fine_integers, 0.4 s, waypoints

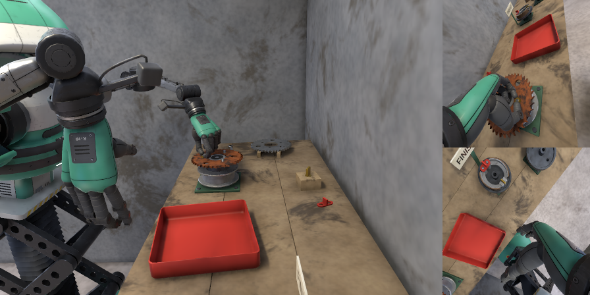R 451 -336 1045, 1 75 -67, -1 -67 -75, 96, tips 15 -12 123, 21 106 124, 4 106 125, -13 107 122, -28 104 102. L 506 133 910, 0 0 -100, -59 81 0, 2, tips 18 -34 106, 19 -58 108, 7 -44 66, -9 -40 59, -21 -40 53. Base. Camera 654 -775 1249, -10 94 -32, 99 8 -7
45129,-33626,104519,-23009,138,-12,9600,1498,-1210,12305,2111,10569,12422,396,10636,12531,-1253,10674,12161,-2815,10439,10221,50607,13288,90999,9652,-29876,-13,181,1770,-3401,10586,1920,-5813,10812,655,-4352,6575,-942,-4031,5876,-2088,-4039,5322,0,0,0

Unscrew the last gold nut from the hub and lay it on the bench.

45115,-33611,104541,-23015,137,-21,9600,1492,-1201,12307,2112,10562,12425,393,10631,12533,-1256,10666,12164,-2816,10434,10224,50293,13406,90807,19794,-24361,-45,15,1807,-3932,10340,2030,-4995,10398,656,-4402,6338,-1044,-4204,5594,-2125,-4106,5214,-2,1,-1
